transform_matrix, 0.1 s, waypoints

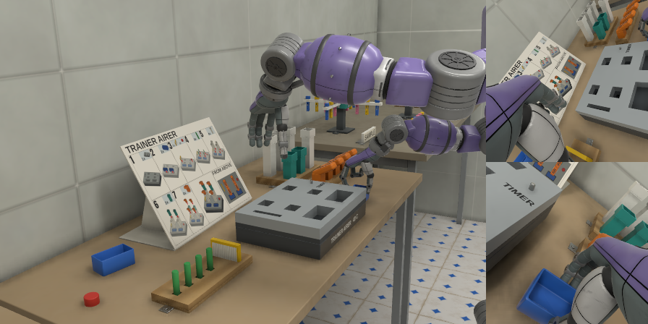R 453 -271 43, 0 0 -100, 95 -30 0, 45, tips 16 14 124, 23 75 125, 6 74 125, -10 40 63. L 628 238 302, 0 0 -100, -51 86 0, 96, tips 15 12 123, 21 -106 124, 4 -106 125, -13 -107 122. Base. Camera 450 1260 563, 22 -94 -27, -97 -22 -4
right matrix: 0.298 0.954 0.000 0.453 0.954 -0.298 -0.001 -0.271 -0.001 0.001 -1.000 0.043; gripper: 0.045; thumb: 0.016 0.014 0.124; index: 0.023 0.075 0.125; middle: 0.006 0.074 0.125; ring: -0.010 0.040 0.063
left matrix: -0.862 -0.507 0.000 0.628 -0.507 0.862 0.003 0.238 -0.001 0.002 -1.000 0.302; gripper: 0.096; thumb: 0.015 0.012 0.123; index: 0.021 -0.106 0.124; middle: 0.004 -0.106 0.125; ring: -0.013 -0.107 0.122
base: 0.000 0.000 0.000

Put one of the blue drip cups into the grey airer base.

right matrix: 0.298 0.954 0.001 0.453 0.954 -0.298 -0.001 -0.271 -0.001 0.001 -1.000 0.060; gripper: 0.031; thumb: 0.017 0.032 0.122; index: 0.022 0.065 0.123; middle: 0.006 0.063 0.122; ring: -0.010 0.040 0.060
left matrix: -0.855 -0.518 0.003 0.627 -0.518 0.855 0.000 0.238 -0.003 -0.001 -1.000 0.303
